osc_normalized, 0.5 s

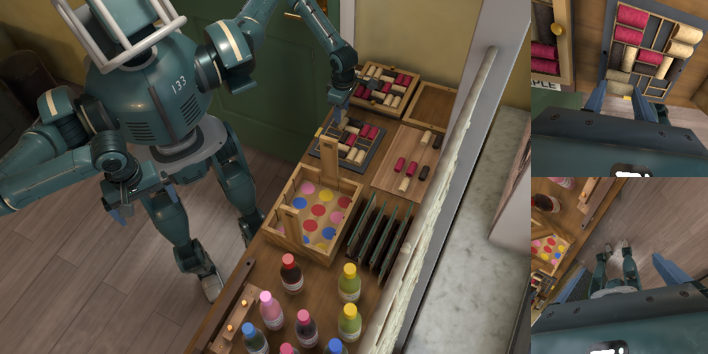R 333 -115 351, 0 0 -100, 0 -100 0, 110. L 105 496 75, 2 -5 -100, 58 -81 6, 44. Base. Camera 968 6 1221, -55 13 -82, 42 90 -13

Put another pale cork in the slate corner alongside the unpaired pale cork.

[0.000, 0.000, 0.000, 0.000, 0.000, 0.000, -1.00, -0.083, -0.055, -0.074, -0.004, -0.003, -0.002, 0.31, 0.000, 0.000, 0.000]
